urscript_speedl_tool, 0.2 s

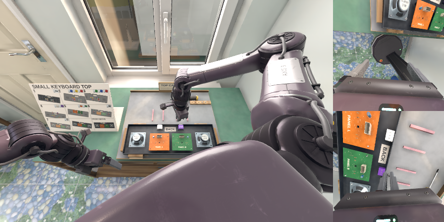R 68 619 378, 0 100 1, -33 -1 94, 8. L -244 554 103, 35 93 -10, 94 -35 1, 110. Base. Head -30 55. Camera 728, 0 82 57, 100 0 0

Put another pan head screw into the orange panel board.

speedl(in_tool([0.210, -0.105, 0.007, 0.03, 0.01, -1.81]), a=5) # right
rq_move(255) # right
speedl(in_tool([0.000, 0.000, 0.000, 0.00, 0.00, 0.00]), a=5) # left
rq_move(0) # left
set_base([0.000, 0.000, 0.00])
set_head([0.00, 0.00])
